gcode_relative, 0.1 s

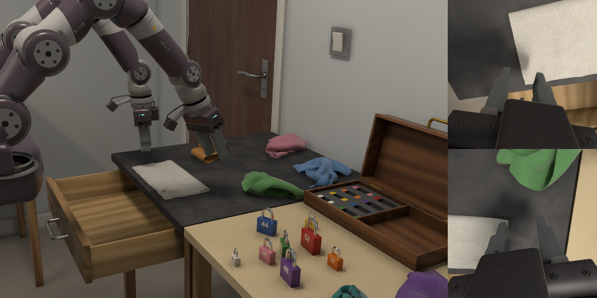R 568 -162 943, 38 -3 -92, 26 -96 14, 41. L 479 126 889, 7 0 -100, -37 -93 -3, 35. Base. Camera -15 -1278 1363, 45 84 -31, 88 -47 2

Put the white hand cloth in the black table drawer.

T1 G91 G1 X7.7 Y-1.0 Z0.0 A0.7 B-0.4 C-1.8 S40.9
T2 G91 G1 X4.2 Y-1.3 Z-6.3 A-0.2 B0.7 C3.9 S34.8
